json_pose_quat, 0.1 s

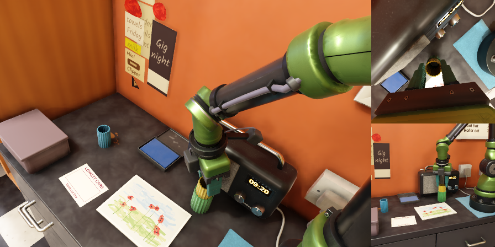R 197 -141 100, -13 -20 -97, -85 53 0, 39. Camera 87 183 536, 40 -65 -65, -77 -62 15
{"arm": {"position": [0.197, -0.141, 0.100], "rotation": [0.106, 0.480, -0.869, 0.059], "gripper": 0.039}}

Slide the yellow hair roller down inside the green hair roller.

{"arm": {"position": [0.196, -0.140, 0.083], "gripper": 0.029}}
